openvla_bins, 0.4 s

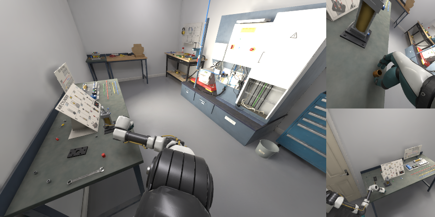R -267 182 812, -1 81 58, -23 -57 79, 36, tips 15 21 124, 23 72 125, 6 72 125, -10 40 66, -21 39 60. Base. Head -74 35. Camera 1510, 1 -82 -58

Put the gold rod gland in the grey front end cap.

128 128 128 128 128 128 70 128 132 128 128 125 128 128 124 128 128 128 128 128 128 128 128 128 128 128 128
